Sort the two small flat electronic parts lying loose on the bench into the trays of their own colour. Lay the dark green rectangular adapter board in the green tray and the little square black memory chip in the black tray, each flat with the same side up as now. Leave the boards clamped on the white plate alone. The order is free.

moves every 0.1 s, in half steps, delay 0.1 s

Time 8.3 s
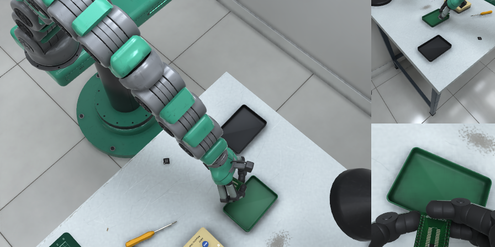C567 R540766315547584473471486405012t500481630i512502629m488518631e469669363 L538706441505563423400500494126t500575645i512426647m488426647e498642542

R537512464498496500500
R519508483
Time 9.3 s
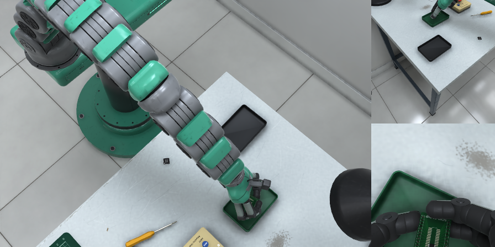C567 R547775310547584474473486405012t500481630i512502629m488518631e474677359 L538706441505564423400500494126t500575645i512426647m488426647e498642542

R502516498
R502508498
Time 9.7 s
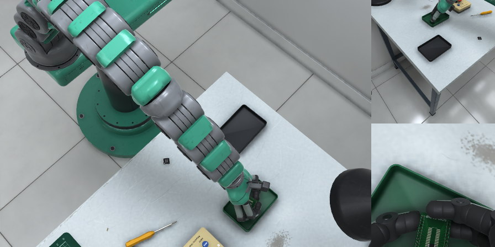C567 R547777310547584474473485405012t500481630i512502629m488518631e474679358 L538706441505564423400500494126t500575645i512426647m488426647e498642542

hold
Rt500504498i500499500m500495498
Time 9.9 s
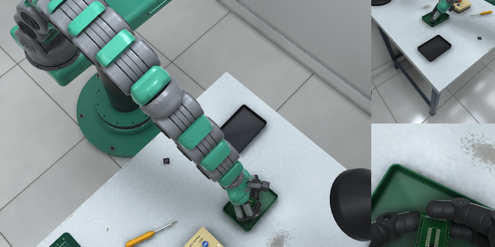C567 R547777310547584474473485405012t500481630i512502629m488518631e474679358 L538706441505564423400500494126t500575645i512426647m488426647e498642542

R500502498t500501499i500499500m500498499
Rt500499500i500501500m500501500
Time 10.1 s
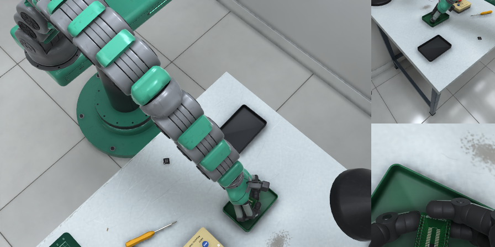C567 R547777310547584474473485405012t500481630i512502629m488519631e474679358 L538706441505564423400500494126t500575645i512426647m488426647e498642542

R500502500t500499500i500502500
Rt500499500i500503500m500502501
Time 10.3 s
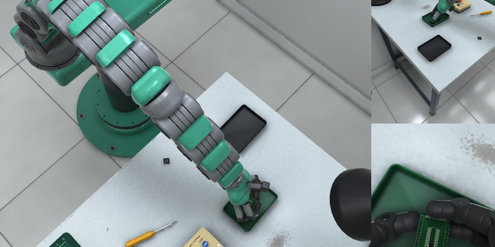C567 R547777310547584474473485405015t500480630i512503629m488520631e474679358 L538706441505564423400500494126t500575645i512426647m488426647e498642542

Rt500498499i500503500m500503500
Rt500495499i500508500m500506500
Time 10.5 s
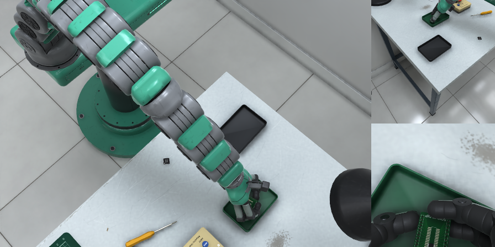C567 R547777310547584474473485405016t500479630i512504629m488520631e474679358 L538706441505564423400500494126t500575645i512426647m488426647e498642542

Rt500490500i500516501m500511500
Rt500493500i500516501m500512500
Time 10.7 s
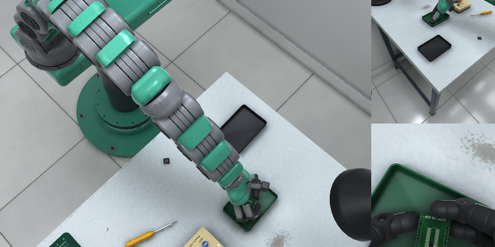C567 R547777310547584474473485405025t500475629i512510629m488524631e474679358 L538706441504564423400500494126t500575645i512426647m488426647e498642542

Ri500514502m500508500
Rt500498501m500499500
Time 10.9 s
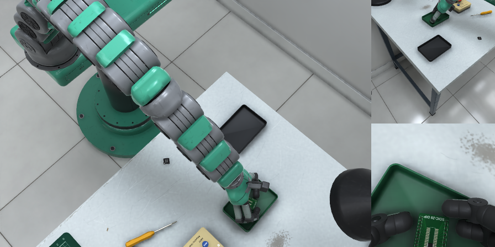C567 R547777310547584474473486405037t500472629i512520630m488531631e474679358 L538706441505564423400500494126t500575645i512426647m488426647e498642542

Ri500505501m500495500
R500498500m500493500
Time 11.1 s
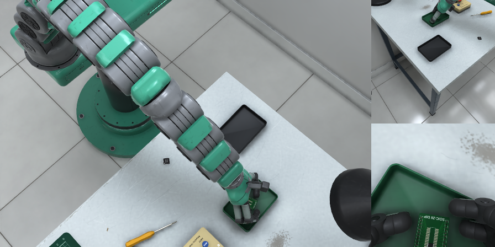C567 R547777310547584474473486405038t500472629i512523631m488529631e474679358 L538706441505564423400500494126t500575645i512426647m488426647e498642542

R500480500
R496460501500502500500
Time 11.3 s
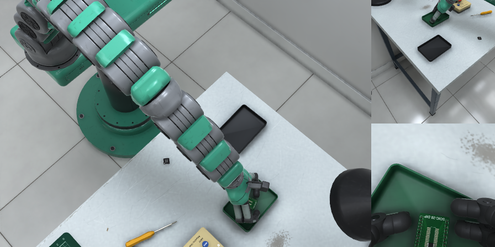C567 R547775310547584474473486405037t500471630i512524631m488526631e474678359 L538706441505564423400500494126t500575645i512426647m488426647e498642542

R477448512502512500500t500503500
R454450526504522503500t500504500
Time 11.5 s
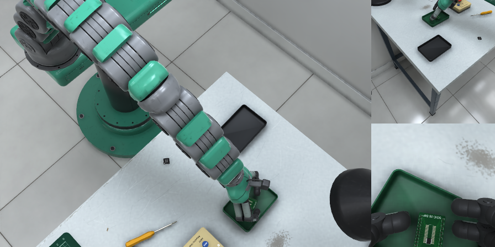C567 R545770311547584473470486406037t500471630i512524631m488525631e472673361 L538706440504564423400500494126t500575645i512426647m488426647e498642542

R436468535506530503500
R426488537506536503500
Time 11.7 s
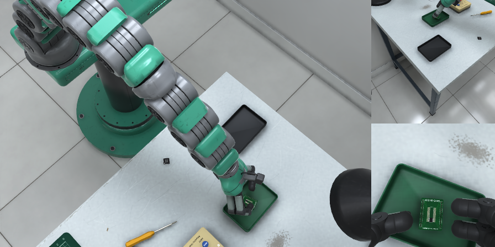C567 R538766314543585469461487409034t500474630i512524631m488525631e470667367 L538706441504564423400500494126t500575645i512426647m488426647e498642542

R421500538505538505500
R419500539507538505500
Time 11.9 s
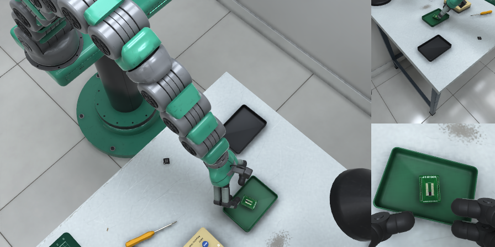C567 R530765318538586465448488415033t500474630i512524631m488524631e470663374 L538706441504564423400500494126t500575645i512426647m488426647e498642542

R421502540507538505500
R423498538507538505500e494478562
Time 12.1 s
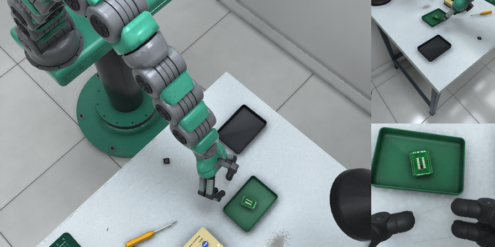C567 R522766322532587462438489423033t500474630i512524631m488524631e469661382 L538706440504564423400500494126t500575645i512426647m488426647e498642542

R421500538507538505500
R421502538507538505500
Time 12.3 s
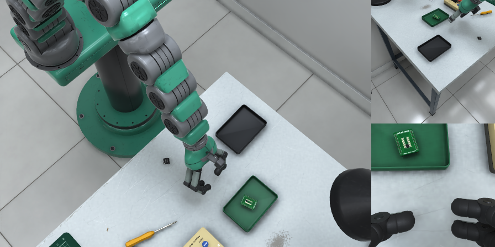C567 R511766327524588460425490434033t500474630i512524631m488524631e468659388 L538706440504564423400500494126t500575645i512426647m488426647e498642542

R423498538507538505500
R423500540507536507500
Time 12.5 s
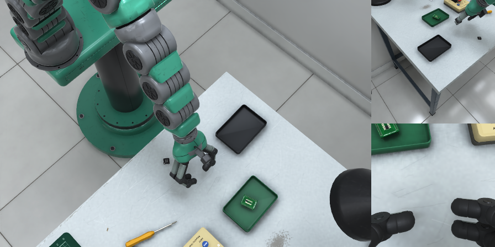C567 R505765329519589459419490442033t500474630i512524631m488524631e467657394 L538706440504564423400500494126t500575645i512426647m488426647e498642542

R425502539507536507500
R434500534507534505500
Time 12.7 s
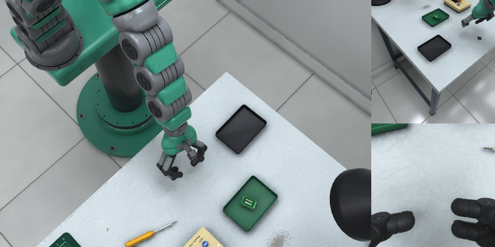C567 R495765334510591459411490455033t500474630i512524631m488524631e467657400 L538706441504564423400500494126t500575645i512426647m488426647e498642542

R450500527506526503500
R464500519504518503500
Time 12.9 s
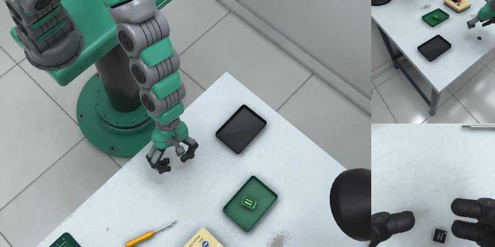C567 R491765336507591459408490461033t500474630i512524631m488524631e466656404 L538706441504564423400500494126t500575645i512426647m488426647e498642542

R480502510504510503500
hold
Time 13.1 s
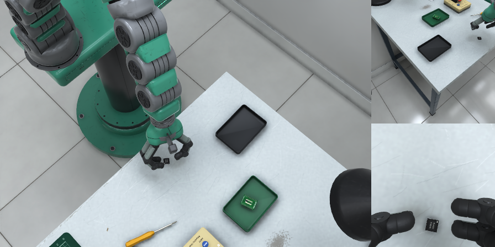C567 R488765337505592460407490465033t500474630i512524631m488524631e466656405 L538706440504564423400500494126t500575645i512426647m488426647e498642542

hold
hold
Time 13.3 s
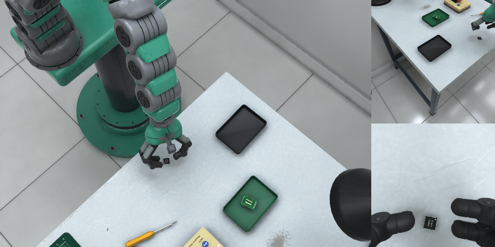C567 R488765337504592460407489465033t500474630i512524631m488524631e466656405 L538706441505564423400500494126t500575645i512426647m488426647e498642542

R499512504t500502499i500497500m500497500
R497526507t500501499i500499500m500499500
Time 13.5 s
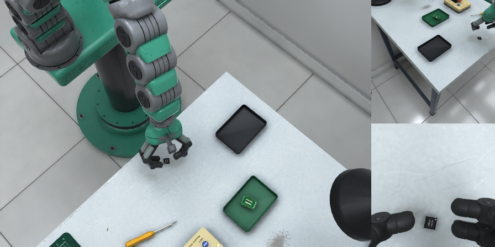C567 R488767338504592460407489465031t500475630i512523631m488523631e466656405 L538706441505564423400500494126t500575645i512426647m488426647e498642542

R494540509500502502500t500505497i500495498m500495498
R494546509t500503500i500497500m500497500
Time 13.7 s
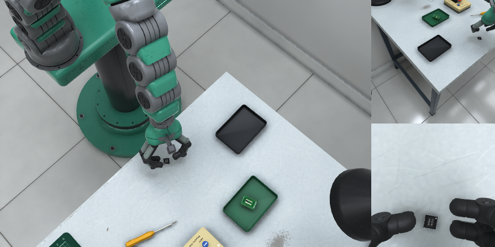C567 R488770339504592460407489466030t500476629i512523630m488523630e468659405 L538706441505564423400500494126t500575645i512426647m488426647e498642542

R497542506t500504499i500495499m500496499
R497532504t500499501i500500501m500500501
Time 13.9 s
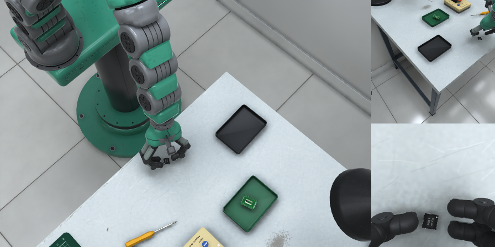C567 R487776339503592460407489466024t500479628i512519630m488520630e470662404 L538706441505564423400500494126t500575645i512426647m488426647e498642542

R497524504t500502499i500498499m500498499
R499518504t500499501i500501501m500501501
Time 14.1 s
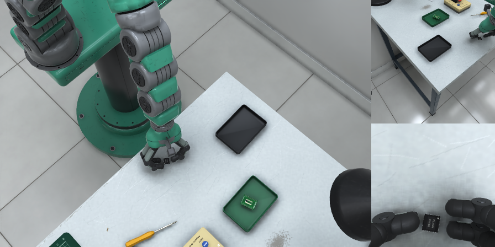C567 R487778340503592460407489466024t500478629i512520630m488520630e471664403 L538706441505564423400500494126t500575645i512426647m488426647e498642542

R500510502t500500501
hold
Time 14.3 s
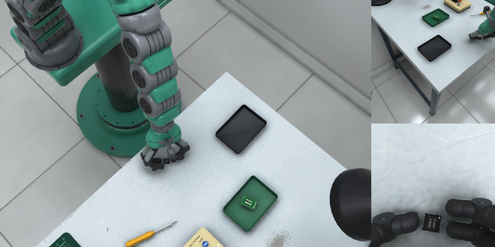C567 R487779340503592460407489466024t500479629i512520631m488520630e471664403 L538706441505564423400500494126t500575645i512426647m488426647e498642542

Ri500501500
hold
Rt500502501i500497500m500498501
Rt500505501i500495500m500496501
hold
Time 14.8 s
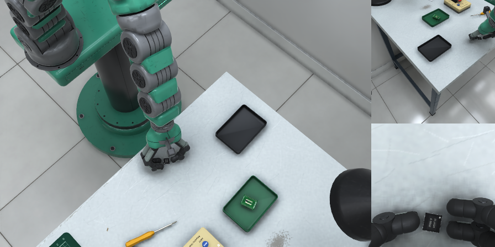C567 R487778340503592460407489466023t500480629i512519631m488519630e471664403 L538706441505564423400500494126t500575645i512426647m488426647e498642542

Rt500504500i500495500m500496501
Rt500503500i500495500m500496501
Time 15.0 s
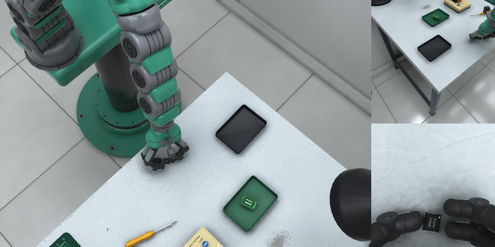C567 R487778340503592460407489466015t500484630i512516631m488517630e471664403 L538706441505564423400500494126t500575645i512426647m488426647e498642542

Rt500503500i500495500m500496501
Rt500503500i500495500m500496501
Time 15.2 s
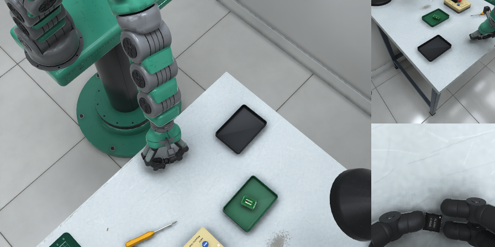C567 R487778340503592460407488466013t500485630i512513631m488515630e471664403 L538706441504564423400500494126t500575645i512426647m488426647e498642542

Rt500503500i500495500m500496501
Rt500498500i500495500m500501501
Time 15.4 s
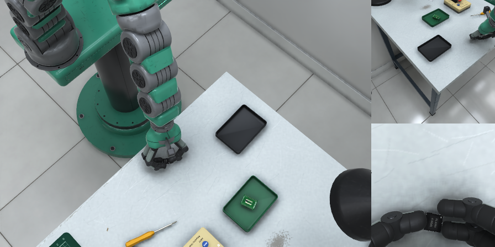C567 R487778340503592460407488466010t500486630i512510631m488515630e471664403 L538706441505564423400500494126t500575645i512426647m488426647e498642542

Ri500495500
Rt500501498i500500499m500499500
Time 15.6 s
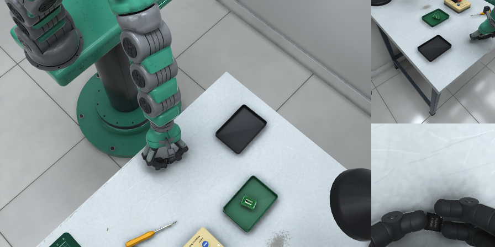C567 R487778340503592460407488466009t500485630i512507631m488515630e471664403 L538706441505564423400500494126t500575645i512426647m488426647e498642542

Rt500504498i500499499m500498500
Rt500506497i500499498m500496499
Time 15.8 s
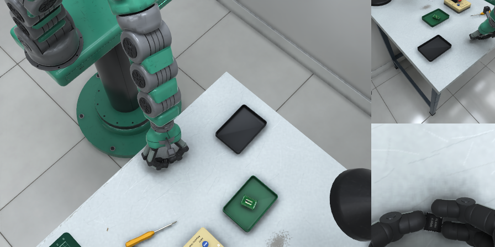C567 R487779340503592460407488466009t500485629i512507630m488515629e471664403 L538706441505564423400500494126t500575645i512426647m488426647e498642542

Ri500498498
R500502498
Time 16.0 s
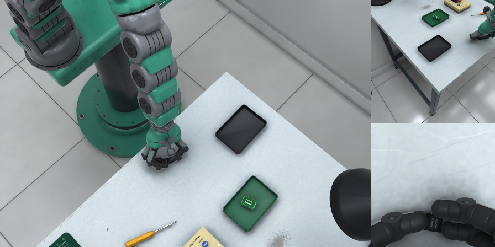C567 R487779340503592460407488466007t500486629i512506629m488515630e471664403 L538706441505564423400500494126t500575645i512426647m488426647e498642542

R500494498m500495499
R500486500
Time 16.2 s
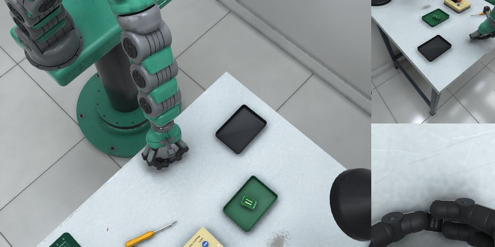C567 R487778340503592460407489466007t500487629i512505628m488516630e471664403 L538706441505564423400500494126t500575645i512426647m488426647e498642542

R500470500t500504498
R504458503500498500500t500502499i500501501m500496498
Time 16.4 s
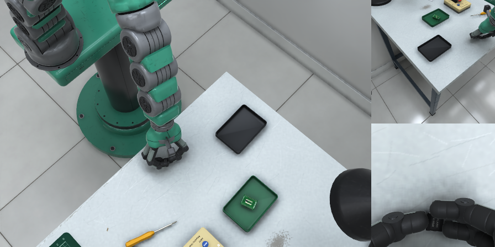C567 R487775340503592460407489466006t500487629i512505628m488516631e470662404 L538706441504564423400500494126t500575645i512426647m488426647e498642542

R524450511500490500500
R549452522500480500500
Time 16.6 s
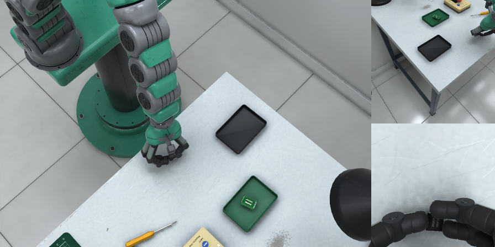C567 R490769342505592460408489462007t500487629i512506629m488516631e468659407 L538706441504564423400500494126t500575645i512426647m488426647e498642542

R570468530500472500500t500501500
R581488534500468500500
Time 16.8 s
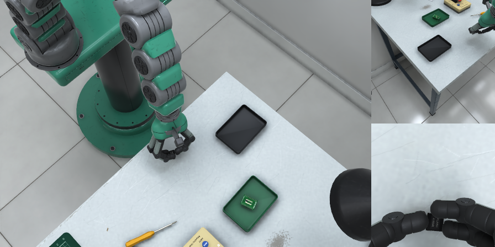C567 R498766345509592461413488452007t500487629i512506629m488515631e468657409 L538706440505564423400500494126t500575645i512426647m488426647e498642542

R587498537500464500500
R586500539502464498500t500503498m500496498
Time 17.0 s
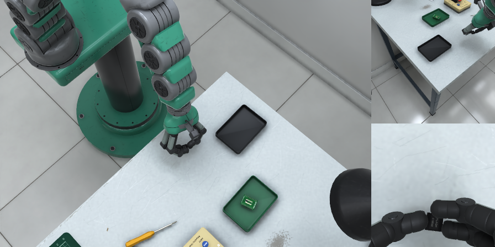C567 R506766348513592462418488444007t500486630i512506629m488515630e471657410 L538706441505564423400500494126t500575645i512426647m488426647e498642542

R584500539502464498500
R587500537500464498500t500504498i500499500m500495498
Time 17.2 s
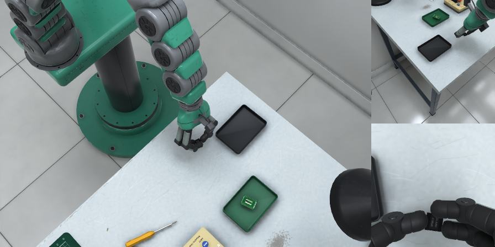C567 R517766353519592465428489431007t500486630i512506629m488515630e473657410 L538706441505564423400500494126t500575645i512426647m488426647e498642542

R587502537500464498500
R585506537500464500500t500505497i500498499e525508485
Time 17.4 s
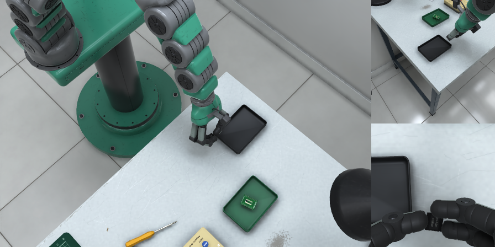C567 R526766357523592468438488422007t500487630i512505629m488515630e476657410 L538706441505564423400500494126t500575645i512426647m488426647e498642542

R579512535500466500500m500494497
R574512530500470498500t500505497m500493497
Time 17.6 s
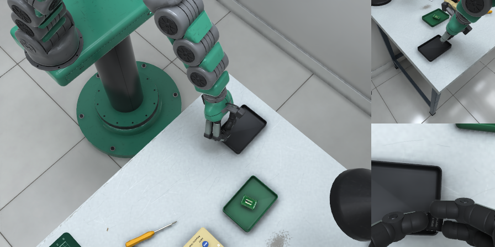C567 R534768361526592470448488416006t500487630i512504629m488515631e479659409 L538706441505564423400500494126t500575645i512426647m488426647e498642542

R557510523500478498500
R537510517500484498500
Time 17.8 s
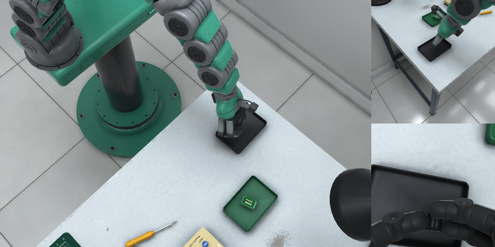C567 R540768363529592473454488412006t500487630i512504628m488515631e482660408 L538706441505564423400500494126t500575645i512426647m488426647e498642542

R519508508t500504498m500494497
Rt500503499i500501501m500495498
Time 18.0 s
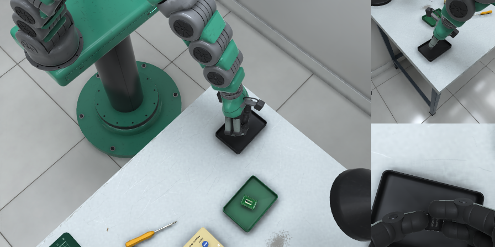C567 R542769364530592473456488411006t500487630i512504628m488515631e483661407 L538706441505564423400500494126t500575645i512426647m488426647e498642542

R500500500t500502499i500502501
hold
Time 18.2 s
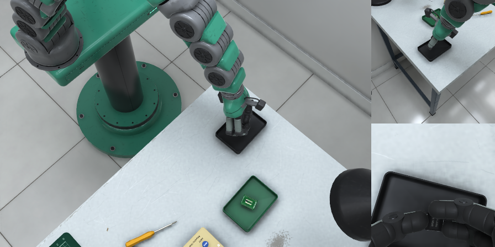C567 R542769364530592473456488411006t500487630i512505629m488515631e483661407 L538706441505564423400500494126t500575645i512426647m488426647e498642542

R500502500
R500514500
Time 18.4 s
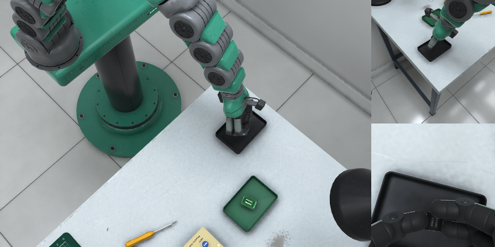C567 R542769364530592473456489411007t500486630i512506629m488515631e483661407 L538706441505564423400500494126t500575645i512426647m488426647e498642542

R500526500
R498532500
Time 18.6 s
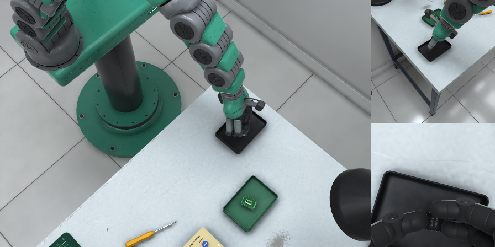C567 R542772364530592473456489411007t500486630i512506629m488515631e484663407 L538706441505564423400500494126t500575645i512426647m488426647e498642542

R500530500
R500524500
